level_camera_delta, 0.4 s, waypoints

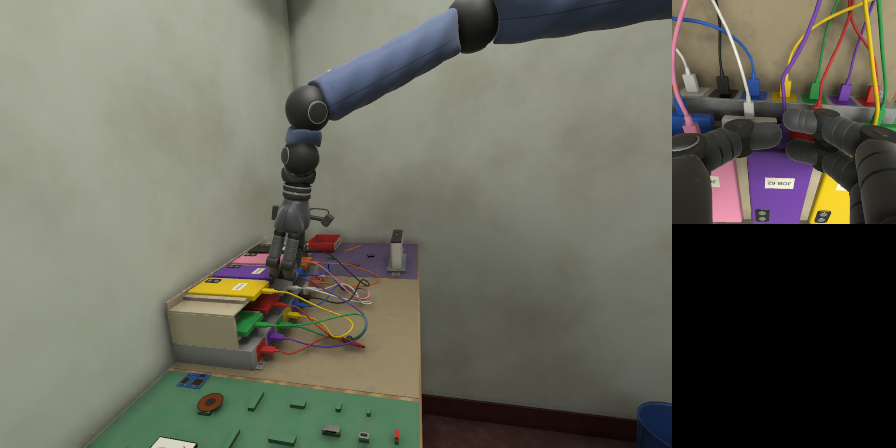R -123 279 700, -19 98 2, -22 -3 -98, 2, tips 0 -14 159, 15 8 162, -15 13 161. Base. Camera 1200, -1 23 97, 100 5 0

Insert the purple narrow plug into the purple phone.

R499499500500500500517t500492500i500513497m500507499 B500500500
